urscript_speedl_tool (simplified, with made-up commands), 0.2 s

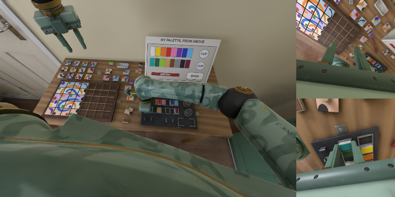R -10 551 232, 1 100 1, 7 -1 100, 29. L -284 285 384, 0 100 -1, 93 0 37, 44. Base. Camera 583, 0 88 47, 100 0 0

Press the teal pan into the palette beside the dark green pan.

right: speedl(in_tool([-0.001, 0.000, -0.003, 0.00, 0.00, 0.00]), a=5)
right: rq_move(255)
left: speedl(in_tool([0.000, 0.000, 0.000, 0.00, 0.00, 0.00]), a=5)
left: rq_move(154)
set_base([0.000, 0.000, 0.00])
